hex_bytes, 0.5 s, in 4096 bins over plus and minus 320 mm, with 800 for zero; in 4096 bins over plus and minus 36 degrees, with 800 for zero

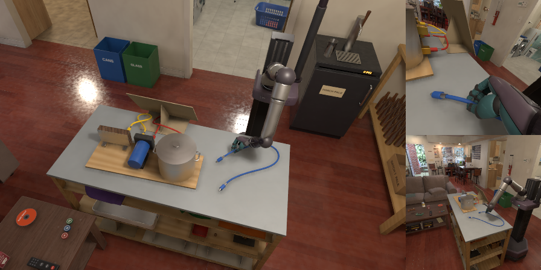R 248 1268 1011, -36 93 -10, -44 -7 89, 0, tips 16 39 125, 24 56 126, 5 49 126, -10 43 56, -22 42 51. Base. Camera 1325, 3 75 66, 100 -4 0

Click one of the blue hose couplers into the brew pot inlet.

7B97E889B800800800FFF800800800800800800800800800800800800800800800800800800
